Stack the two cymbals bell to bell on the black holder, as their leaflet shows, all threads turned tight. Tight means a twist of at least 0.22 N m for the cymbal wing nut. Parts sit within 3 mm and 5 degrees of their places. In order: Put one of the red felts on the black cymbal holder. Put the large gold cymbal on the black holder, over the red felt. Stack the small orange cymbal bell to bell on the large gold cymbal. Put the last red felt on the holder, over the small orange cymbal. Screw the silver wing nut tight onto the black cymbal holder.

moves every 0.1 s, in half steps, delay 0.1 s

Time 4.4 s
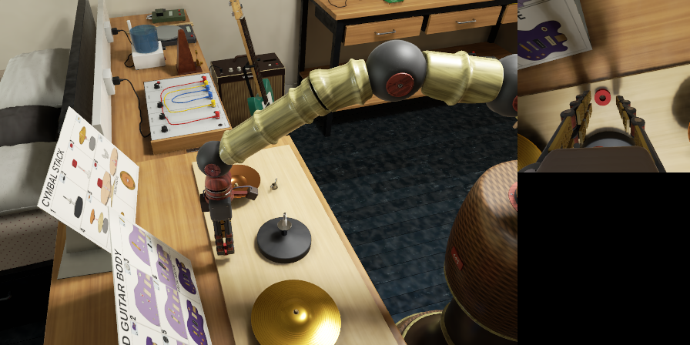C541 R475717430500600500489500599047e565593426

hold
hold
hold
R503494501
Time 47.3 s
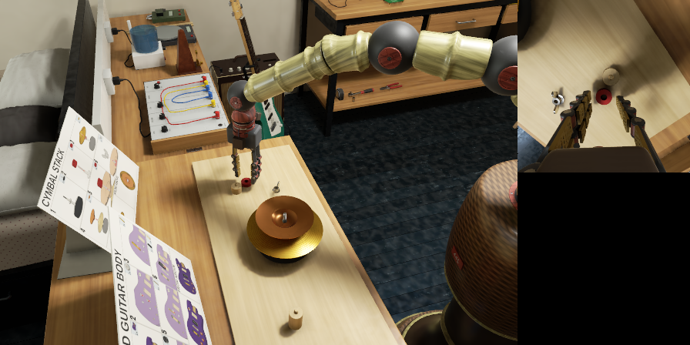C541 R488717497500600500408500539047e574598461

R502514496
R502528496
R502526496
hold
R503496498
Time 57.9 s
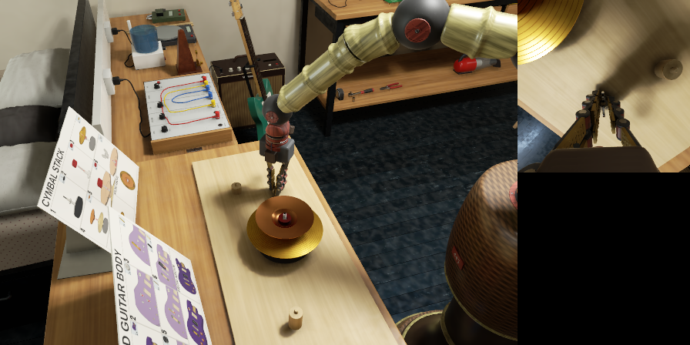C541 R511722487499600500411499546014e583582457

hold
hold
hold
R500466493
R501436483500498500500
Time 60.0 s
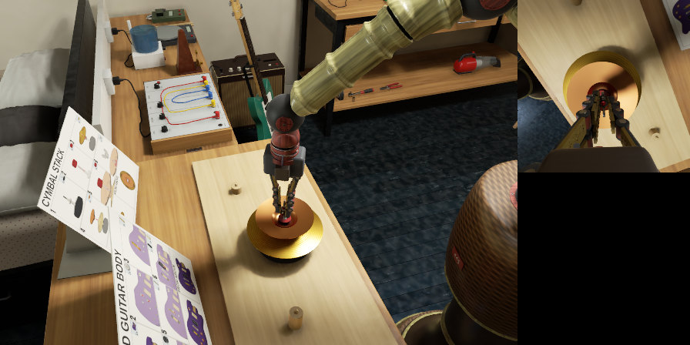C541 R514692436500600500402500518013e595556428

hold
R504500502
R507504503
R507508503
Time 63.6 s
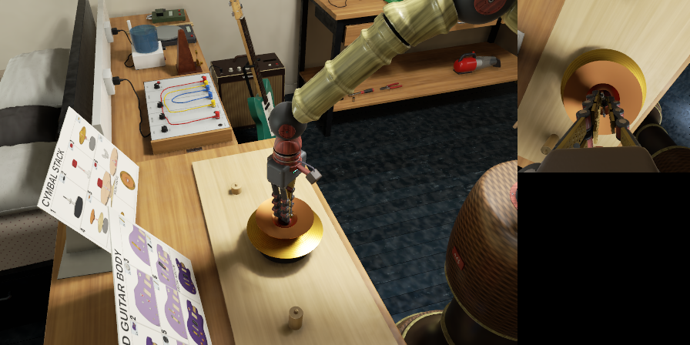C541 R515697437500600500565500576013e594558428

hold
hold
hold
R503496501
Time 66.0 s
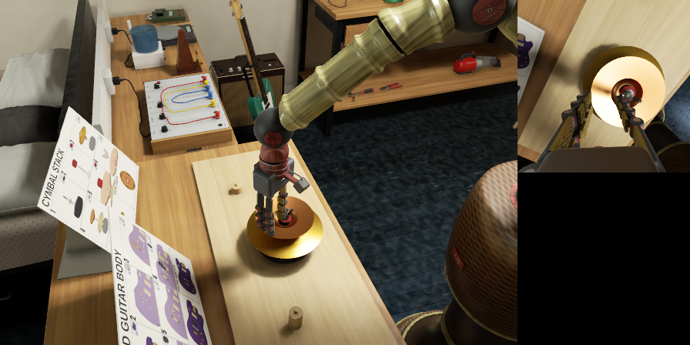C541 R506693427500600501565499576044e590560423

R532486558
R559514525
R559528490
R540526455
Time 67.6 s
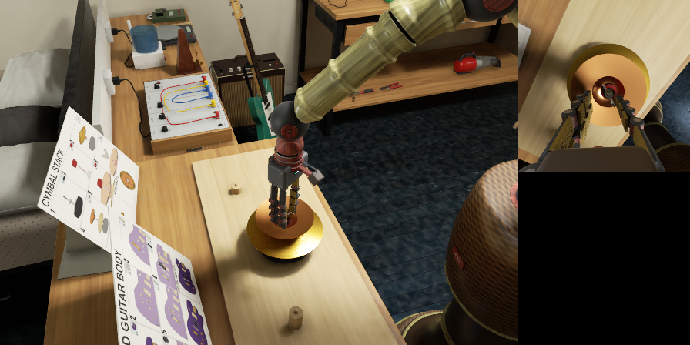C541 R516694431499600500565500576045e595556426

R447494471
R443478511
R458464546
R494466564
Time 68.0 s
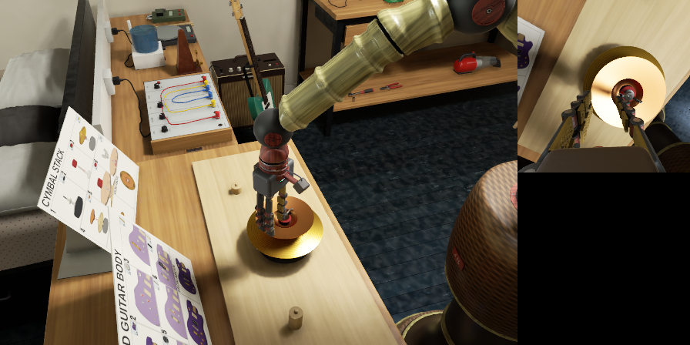C541 R506693427501600500565499576044e590560423

R532484558
R561514524
R561528489
R540526455
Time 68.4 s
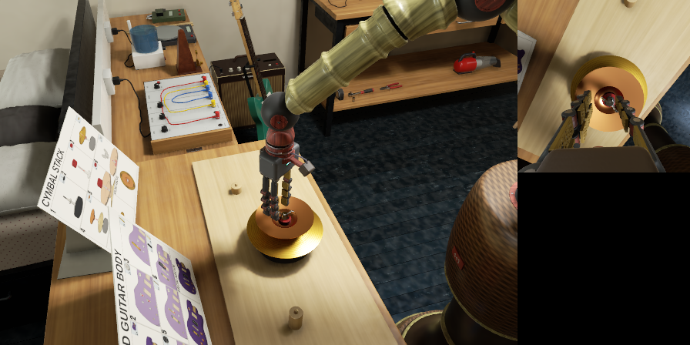C541 R513692436499600500565501576044e594557428

R507510438
R471500448
R448496473
R444478513
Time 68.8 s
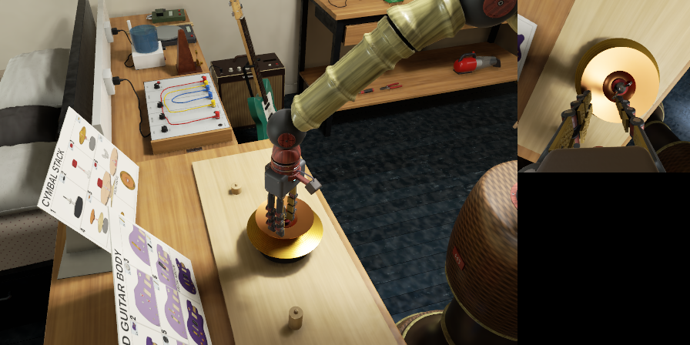C541 R512695426500600501565500576045e593557423

R459464544
R493466562
R532486558
R560514527
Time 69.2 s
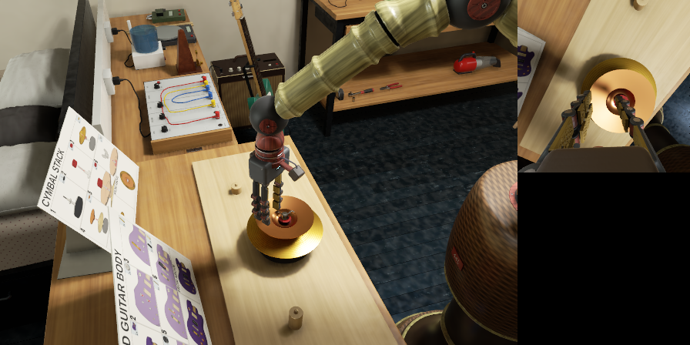C541 R506691434500600500565500576044e591559426

R559526490
R540526455
R507510438
R472500447
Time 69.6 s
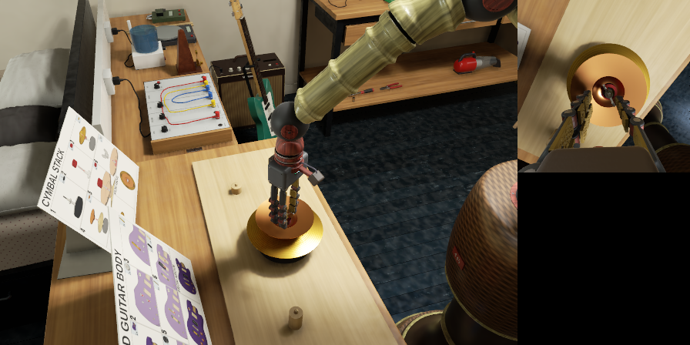C541 R516695431499600500565500576045e595556426

R447494471
R443478514
R455464541
R476466542
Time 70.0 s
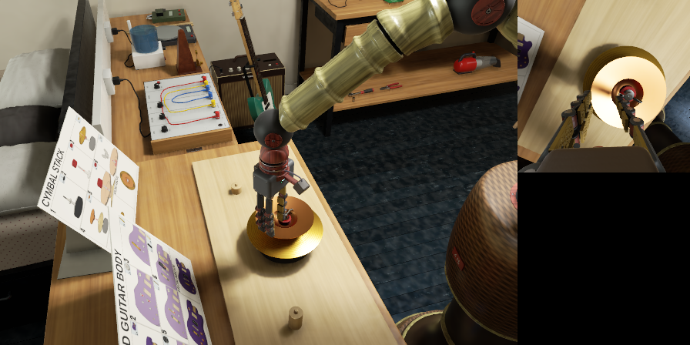C541 R506693427500600501565499576044e590560423

R496482521
R505496504
hold
hold
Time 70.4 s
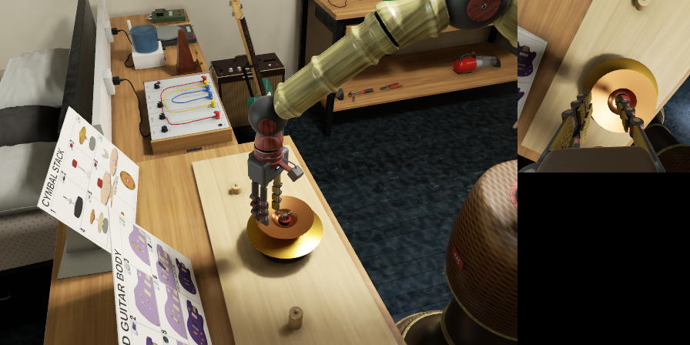C541 R504690431500600500565500576044e590560426

hold
hold
R504496502
R504498502
hold
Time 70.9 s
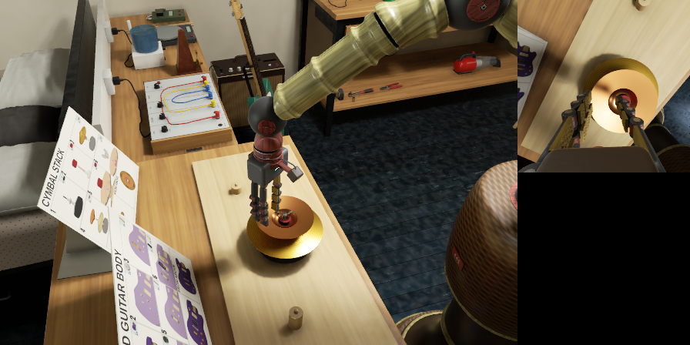C541 R504690431500600500565500576044e590560425

R503498501
hold
hold
R521496523
R542500538
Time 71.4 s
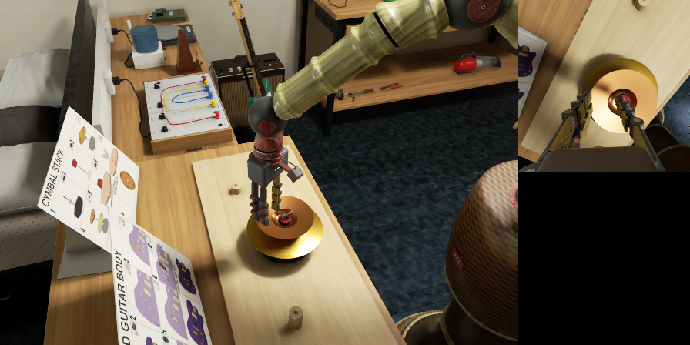C541 R504691431500600500565500576044e590560426

R559514525
R560526492
R540524457
R508510439
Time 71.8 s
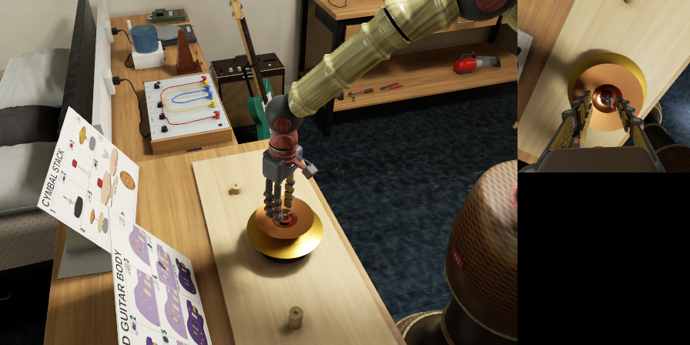C541 R514694435500600500565500576044e594557427

R471500448
R447494471
R442478512
R461464544498494501500
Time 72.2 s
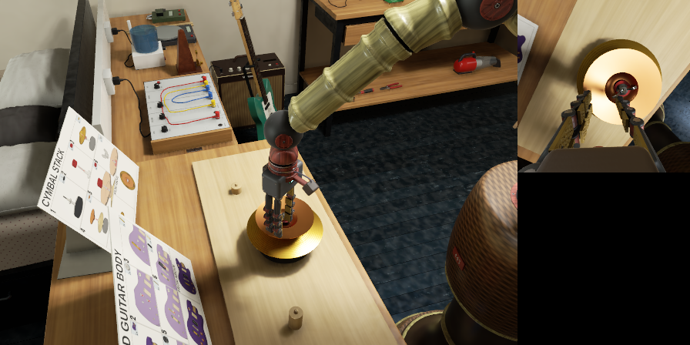C541 R511695426500600501565499576045e591559423

R518466561499462503500
R571482555498428501500
R571502532500408500500
R532512514500408500500
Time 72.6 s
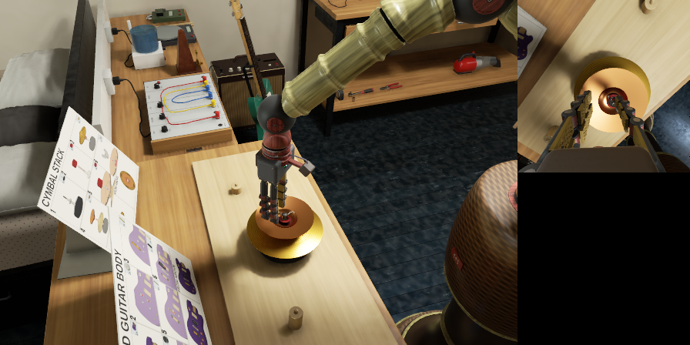C541 R512691435500600500545500589044e595556427

R500524500502438499500
R495530499
R499524498
R505514501
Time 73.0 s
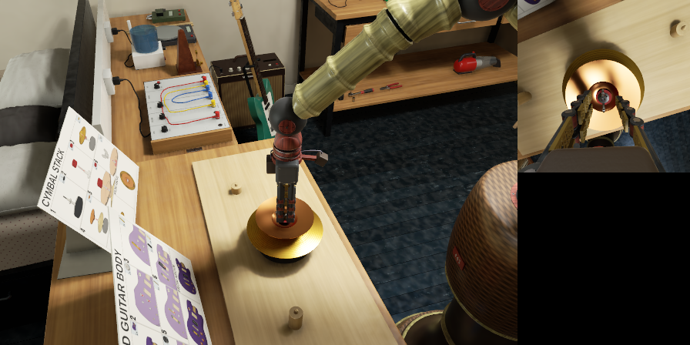C541 R515695436500600500502500600044e594557428

R507506500
hold
hold
hold
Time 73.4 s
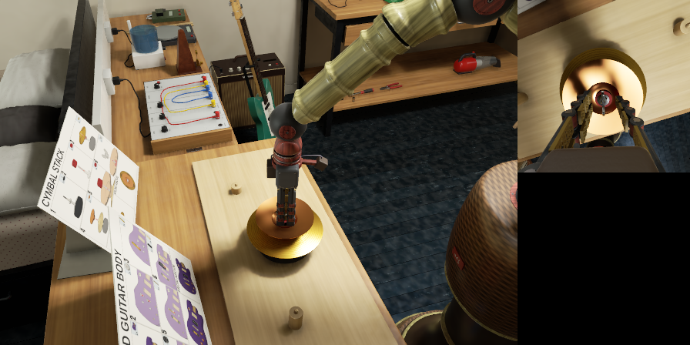C541 R516698436500600500503500600044e593558428

hold
R503496501500500500460
R503496501500500500460
R503496501498500501460
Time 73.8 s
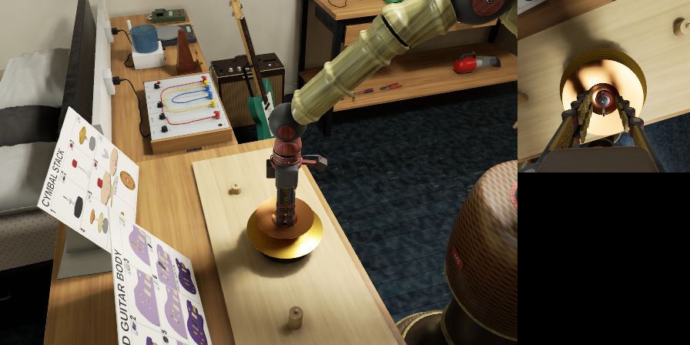C541 R515698436500600500503500600044e593558428

hold
R503496501500500500460
hold
hold
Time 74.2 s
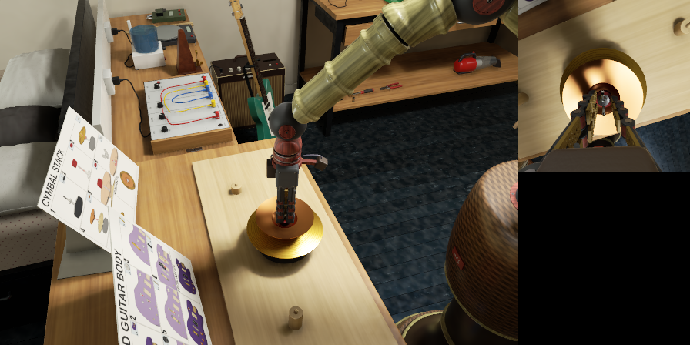C541 R515698437500600500503500600022e593558428

hold
hold
hold
R503498501501508502500
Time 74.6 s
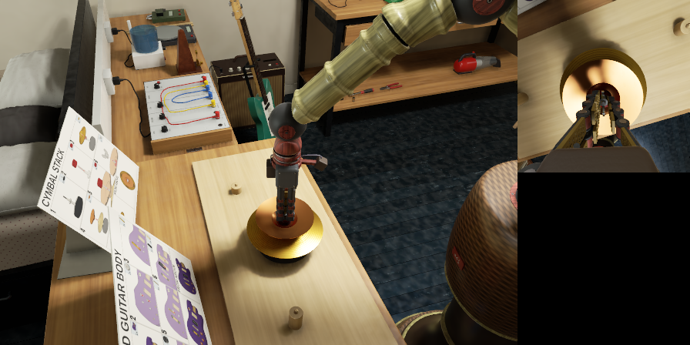C541 R515698436500600500503500600013e593558428

R503498501501548502500
R503498501500592500500
R503498501498618501500
R503498501498624501500
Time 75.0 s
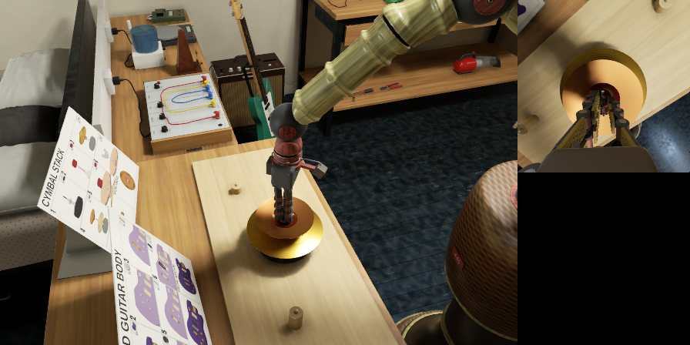C541 R515698436500600500543500590013e593558428

R503498501498626501500
R503498501500622500500
R503498501500600500500
R503498501500576500500
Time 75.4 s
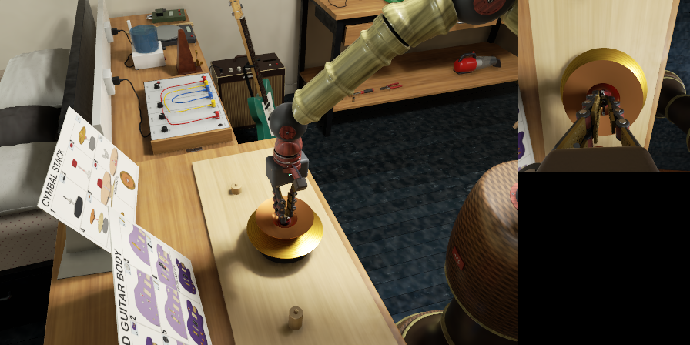C541 R515698436500600500596500527013e593558428

R503498501500562500500
R503498501500560500500
R503498501500560500500
R503498501500560500500
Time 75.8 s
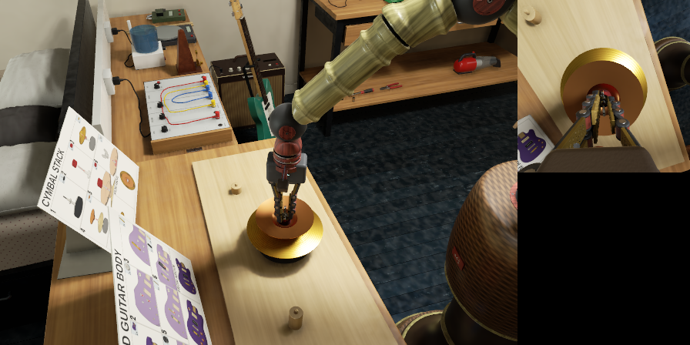C541 R515698436500600500599500483013e593558428

R503498501500560500500
R503498501500558500500
R503498501500546500500
R503498501501532502500
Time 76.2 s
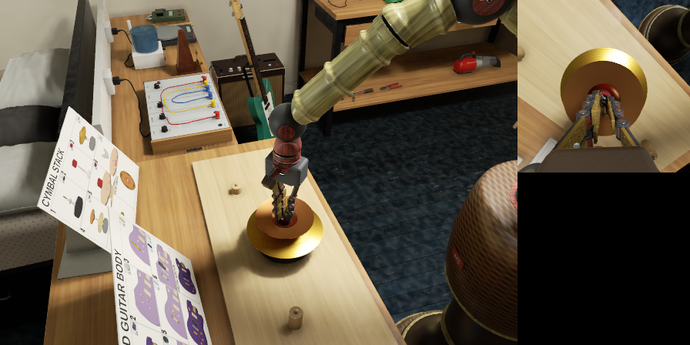C541 R515698436500600500584500446013e593558428

R503496501500496500500
R503496501500486500500
hold
hold
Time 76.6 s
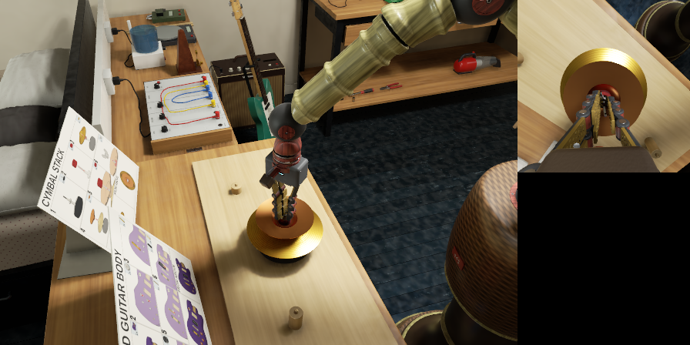C541 R515698436500600500583500445013e593558428

hold
R503496501500498500527
hold
hold
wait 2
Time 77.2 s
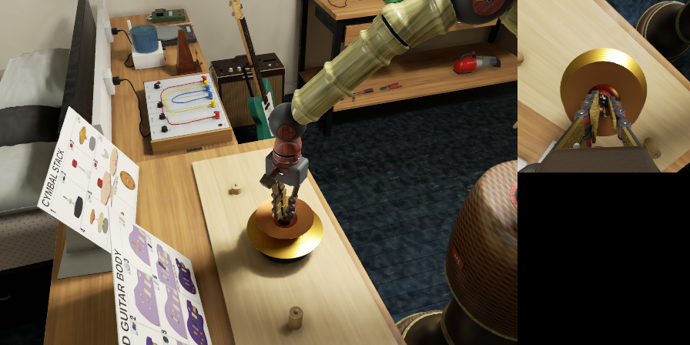C541 R516698436500600500584500445020e593558428

R500498500
hold
hold
R503492501
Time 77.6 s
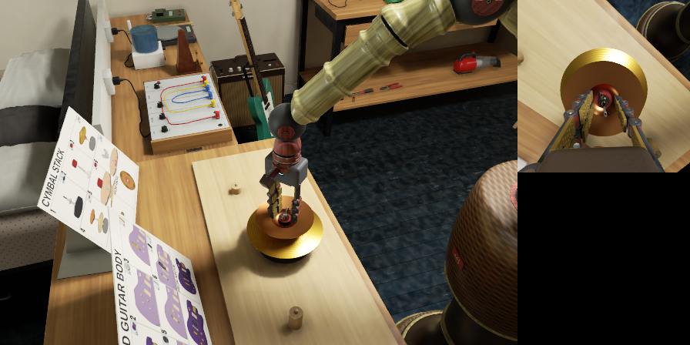C541 R515698436501600500584500445040e593559428

R503466501
R503436501
R502398499
R502380499
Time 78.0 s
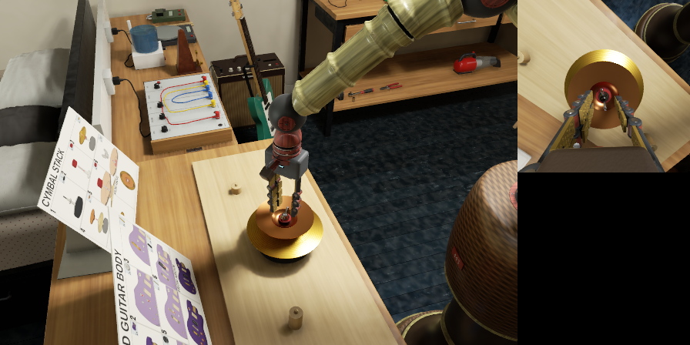C541 R515690436500600500584500446040e596555428

R502384499
R503412501
R503450501
hold
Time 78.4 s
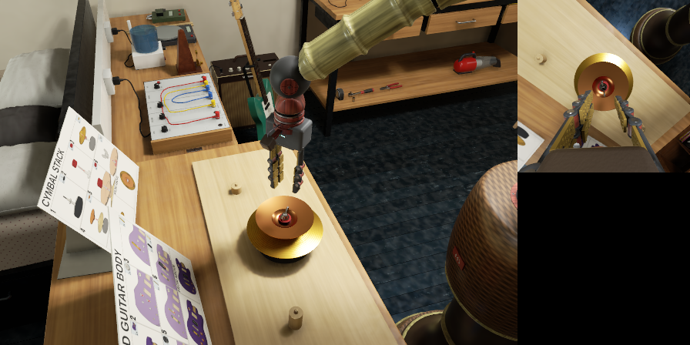C541 R516670436500600500584500446040e604546427

hold
hold
R503496501
hold
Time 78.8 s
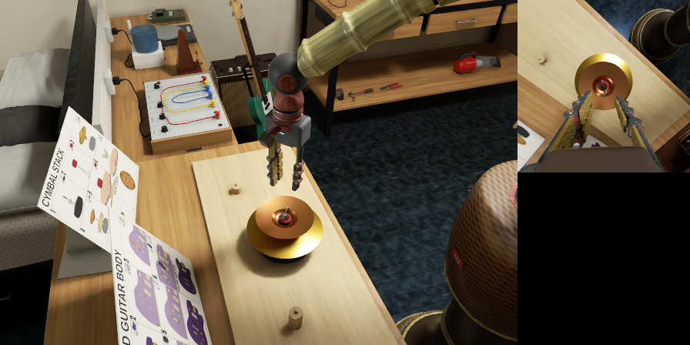C541 R515669436501600500584500446040e605545427

hold
hold
hold
hold
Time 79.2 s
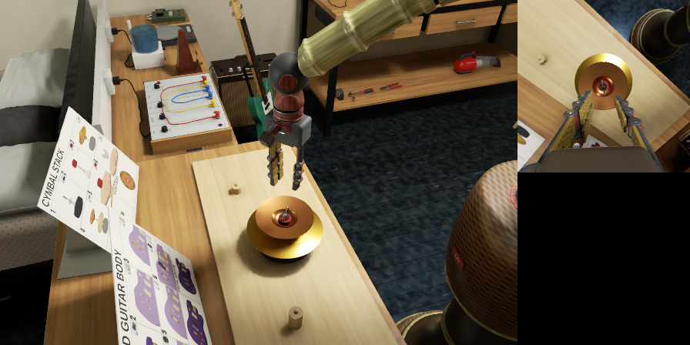C541 R516669436500600500584500446040e605545427

hold
hold
hold
hold
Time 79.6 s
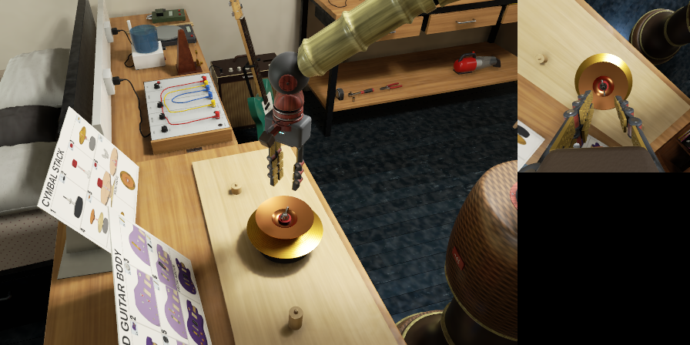C541 R516669436500600500584500446040e605545427

done
